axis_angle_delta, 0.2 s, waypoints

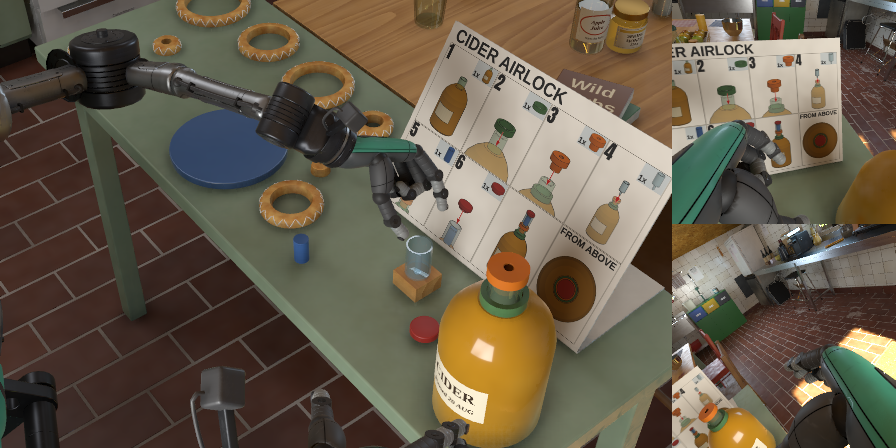R 481 -376 383, 51 74 -44, 82 -57 0, 96, tips 15 -12 123, 21 106 124, 4 106 125, -13 107 122, -28 104 102. L 670 27 200, 29 -54 -79, -89 -45 -2, 38, tips 15 -10 124, 15 -84 126, 6 -43 74, -10 -40 66, -21 -39 60. Camera 306 -824 1061, 20 69 -69, 96 -29 0

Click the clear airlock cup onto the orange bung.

right position: 0.0 0.0 0.0
left position: 0.1 4.4 -2.5; rotation: -0.26 -0.01 0.97 2.1; thumb: 0.0 0.0 0.0; index: 0.0 0.0 0.0; middle: 0.0 0.0 0.0; ring: 0.0 0.0 0.0; little: 0.1 0.0 -0.1
